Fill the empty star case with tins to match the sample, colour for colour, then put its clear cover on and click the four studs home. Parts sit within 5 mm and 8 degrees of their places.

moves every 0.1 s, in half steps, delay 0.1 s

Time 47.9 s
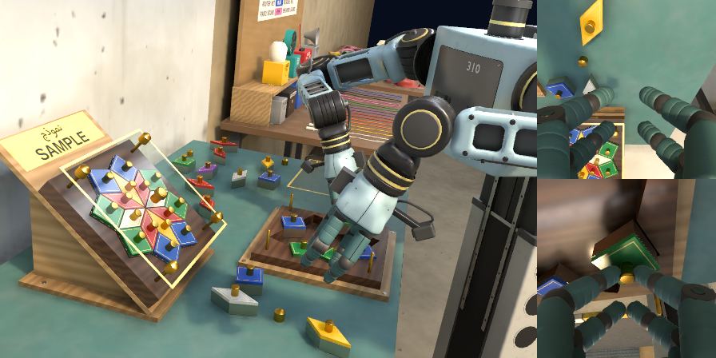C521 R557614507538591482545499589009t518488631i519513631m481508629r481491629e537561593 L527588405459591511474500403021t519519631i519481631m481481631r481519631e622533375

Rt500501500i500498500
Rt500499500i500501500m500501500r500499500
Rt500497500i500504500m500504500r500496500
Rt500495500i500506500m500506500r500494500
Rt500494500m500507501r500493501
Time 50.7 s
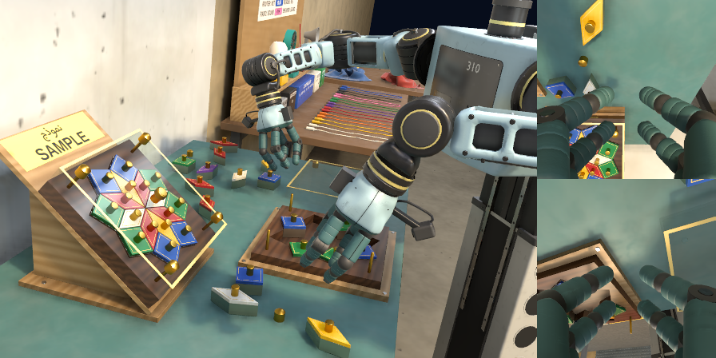C521 R517604548534590474561500579022t518481631i519519632m481518631r481482631e553545615 L527588405459591511474500403021t519519631i519481631m481481631r481519631e622532375

R406502601502512502500
R413514593502512502500
R424530581502510502500
R448548555
R470556533502504502500
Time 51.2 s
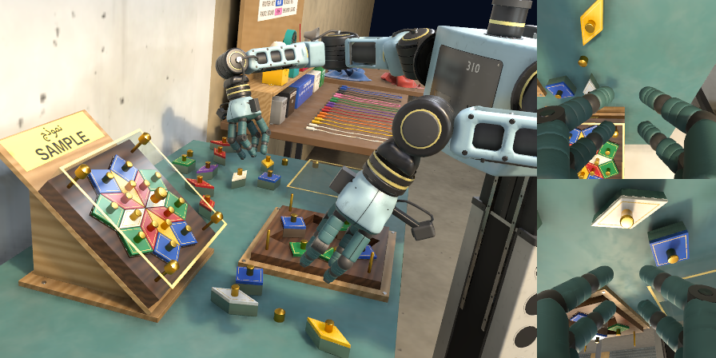C521 R499606568532590471567500574022t518481631i519519632m481518631r481482631e552545614 L527588405459591511474500403021t519519631i519481631m481481631r481519631e622532375

R489544515
hold
hold
hold
hold
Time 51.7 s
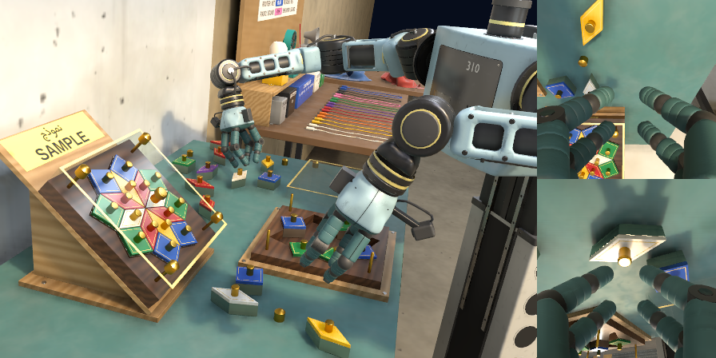C521 R496613570531590471568500573022t518481631i519519632m481518631r481482631e550548612 L527588405459591511474500403021t519519631i519481631m481481631r481519631e622532375

hold
hold
R502498498
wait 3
R502510500
R502520500e497502496
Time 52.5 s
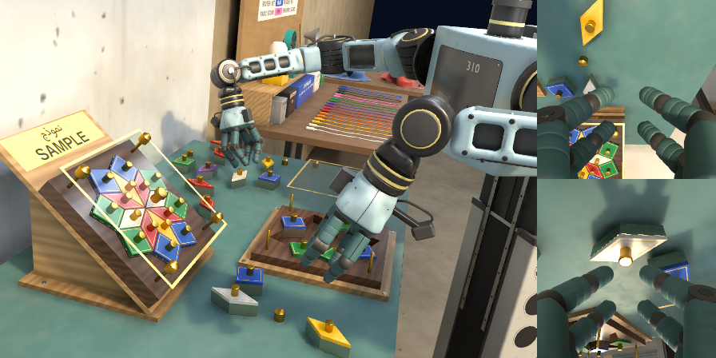C521 R496613570531591471568500573022t518481631i519519632m481518631r481482631e550548612 L527588405459591511474500403021t519519631i519481631m481481631r481519631e622532375

R504528499e497502496
R502528500
R504520499
R502510500
hold
